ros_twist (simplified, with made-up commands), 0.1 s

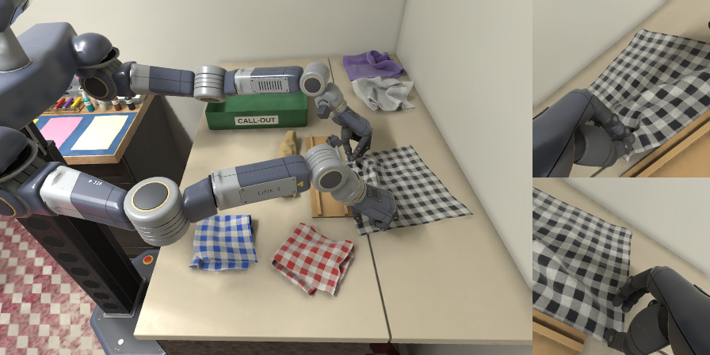R 781 -145 29, 2 14 -99, 100 -1 1, 29, tips 15 25 125, 24 69 125, 6 69 125, -9 40 66, -21 39 60. L 773 64 41, -2 -12 -99, -99 14 0, 0, tips 14 -41 125, 23 -46 124, 6 -52 126, -10 -43 56, -22 -42 51. Base. Camera 602 -631 641, -8 71 -70, 100 4 -7

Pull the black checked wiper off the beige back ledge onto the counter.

right_twist: {linear: {x: -0.001, y: -0.004, z: -0.021}, angular: {x: 0.00, y: 0.00, z: 0.00}}
right_gripper: {position: 0.029}
right_thumb: {thumb_x: 0.000, thumb_y: 0.000, thumb_z: 0.000}
right_index: {index_x: 0.000, index_y: 0.000, index_z: 0.000}
right_middle: {middle_x: 0.000, middle_y: 0.000, middle_z: 0.000}
right_ring: {ring_x: 0.000, ring_y: 0.000, ring_z: 0.000}
right_little: {little_x: 0.000, little_y: 0.000, little_z: 0.000}
left_twist: {linear: {x: 0.000, y: 0.000, z: 0.000}, angular: {x: 0.00, y: 0.00, z: 0.00}}
left_gripper: {position: 0.000}
left_thumb: {thumb_x: 0.000, thumb_y: 0.000, thumb_z: 0.000}
left_index: {index_x: 0.000, index_y: 0.000, index_z: 0.000}
left_middle: {middle_x: 0.000, middle_y: 0.000, middle_z: 0.000}
left_ring: {ring_x: 0.000, ring_y: 0.000, ring_z: 0.000}
left_little: {little_x: 0.000, little_y: 0.000, little_z: 0.000}
cmd_vel: {linear: {x: 0.000, y: 0.000}, angular: {z: 0.00}}
